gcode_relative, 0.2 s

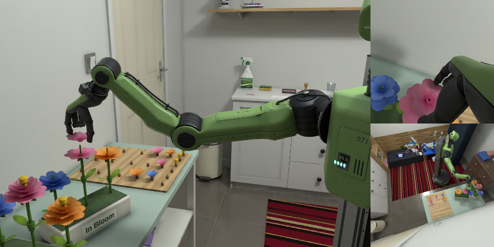R 590 -569 307, 5 4 -100, 45 -89 -1, 42, tips 15 8 124, 15 85 125, 6 44 69, -10 42 61. Base. Camera 806 402 643, -49 -82 -30, -86 52 -1

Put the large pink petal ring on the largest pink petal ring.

G91 G1 X1.2 Y-1.2 Z-2.5 A0.0 B0.0 C0.0 S27.0
